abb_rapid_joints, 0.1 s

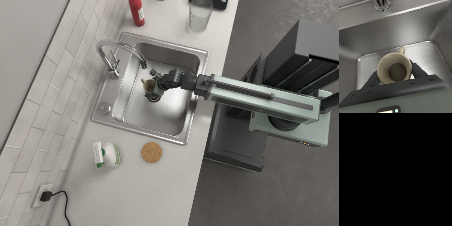R joints 90 32 0 -57 0, 52 -692 851, 0 -55 -84, -100 0 0, 78. Torso joints 566. Camera 431 -469 1979, -23 -7 -97, -26 97 -1
MoveAbsJ [89.9,32.1,0.2,-56.9,-0.1], vmax, fine, tool0;
g_MoveTo 78.3;
Set_torso [565.8];

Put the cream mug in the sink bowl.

MoveAbsJ [89.9,28.3,0.2,-56.0,-0.1], vmax, fine, tool0;
g_MoveTo 68.2;
Set_torso [538.0];
